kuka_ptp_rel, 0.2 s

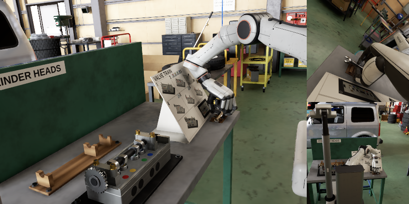R joints 37 69 49 -57 114 112, 509 -449 8, 0 0 -100, -100 4 0, 0, tips 24 52 154, 26 81 156, 9 62 94, -14 58 84, -31 58 76. Torso joints 570. Base. Camera 189 764 476, 48 -83 -29, -87 -48 -6

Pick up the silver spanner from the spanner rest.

PTP_REL {A1 -0.61, A2 -3.08, A3 4.50, A4 0.23, A5 -3.07, A6 -0.15}
GRIP(0.5)
SET_middle({middle_x 0.0, middle_y 0.0, middle_z -2.3})
SET_ring({ring_x 0.1, ring_y 0.6, ring_z -2.2})
SET_little({little_x -0.5, little_y 0.8, little_z -1.7})
